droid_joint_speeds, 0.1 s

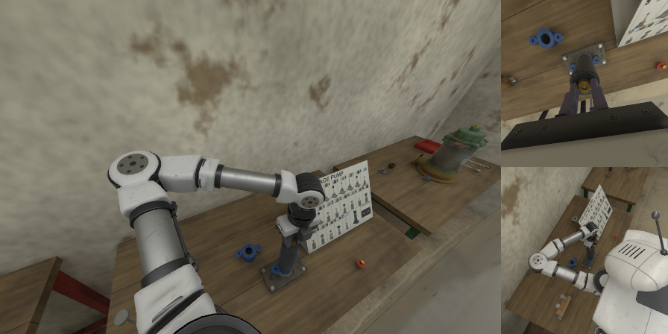R joints -14 104 87 136 78 82 -116, 432 -274 229, 0 0 -100, -9 -100 0, 23. Torso joints 665. Base. Camera 248 -38 730, 71 -35 -61, -44 -90 0

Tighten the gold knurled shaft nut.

[0.01, -0.22, -0.10, 0.02, 0.11, 0.22, 1.95, 1.00, -0.004, 0.000, 0.000, 0.00]
